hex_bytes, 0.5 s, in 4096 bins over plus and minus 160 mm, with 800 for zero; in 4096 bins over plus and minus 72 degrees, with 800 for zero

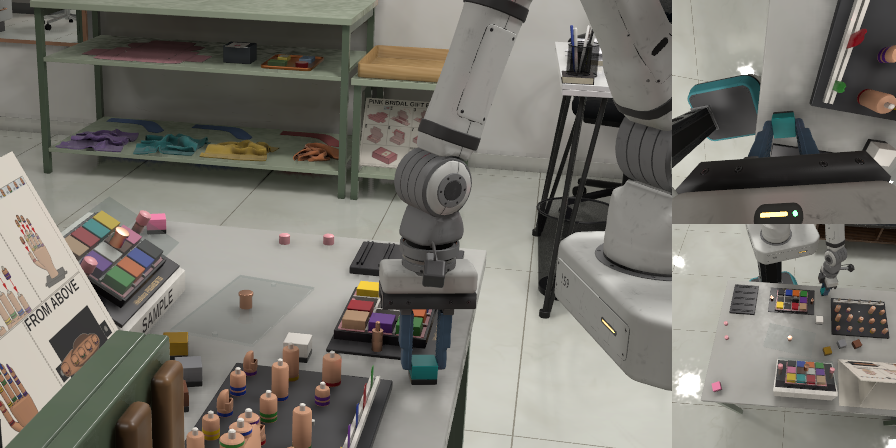R 122 589 1238, 0 100 0, -100 0 -7, 31. Camera 606, 1 32 95, 100 -3 0

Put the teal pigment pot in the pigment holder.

7B280E66A8037FE80EFF1
